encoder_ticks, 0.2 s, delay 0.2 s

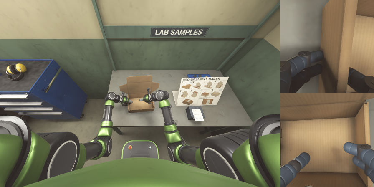R joints -12 -3 111 43 -84 90, 503 -51 132, 38 13 -92, 15 -99 -8, 57, tips 0 -35 146, 12 32 147, -12 46 147. L joints 3 1 90 55 -83 86, 510 117 35, 16 -24 -96, 6 -97 25, 6, tips 0 10 143, 12 -13 145, -12 -13 145. Torso joints 695. Base. Head 0 58. Camera 102 0 887, 53 0 -85, 0 -100 0
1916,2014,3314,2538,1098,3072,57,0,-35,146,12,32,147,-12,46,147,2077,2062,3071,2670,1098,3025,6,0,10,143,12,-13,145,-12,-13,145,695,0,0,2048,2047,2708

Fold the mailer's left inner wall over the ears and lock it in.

1868,1909,3335,2707,1280,2838,45,0,-26,146,12,25,147,-12,46,147,2072,2062,3074,2657,1101,3031,0,0,2,139,12,-4,142,-12,-4,142,695,0,0,2048,2048,2708
